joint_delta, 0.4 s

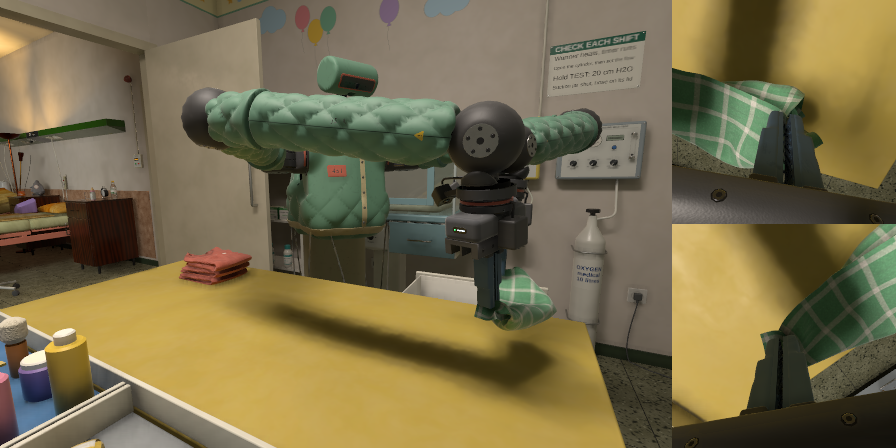R joints 96 19 -103 70 105 -78 -154, 943 -7 970, -5 11 -99, -39 91 12, 2. L joints 96 37 -100 99 90 -75 -70, 827 98 968, 10 -9 -99, -73 67 -14, 4. Torso joints 653. Base. Camera 1330 -297 1143, -97 20 -16, 21 98 -2

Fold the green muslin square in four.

R501501502501500498495528 L502501502501502497499501 B500500500
